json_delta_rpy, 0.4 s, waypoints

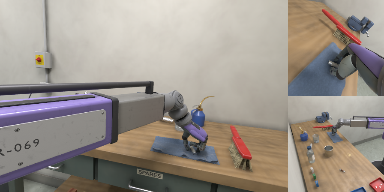R 661 -418 15, 18 4 -98, 7 -100 -2, 10, tips 15 28 122, 15 68 123, 7 36 87, -9 31 78, -18 33 70. Camera 70 -331 310, 96 22 -16, 23 -97 7

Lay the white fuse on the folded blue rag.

{"arm": {"position": {"x": 3.8, "y": 13.1, "z": 29.1}, "rotation": {"roll": -0.4, "pitch": -0.1, "yaw": 2.5}, "grip": 0.12, "thumb": {"thumb_x": 0.0, "thumb_y": -1.5, "thumb_z": 0.8}, "middle": {"middle_x": 0.0, "middle_y": 0.0, "middle_z": 0.1}, "ring": {"ring_x": -0.1, "ring_y": -0.6, "ring_z": -0.2}, "little": {"little_x": 0.3, "little_y": -0.1, "little_z": 0.1}}}
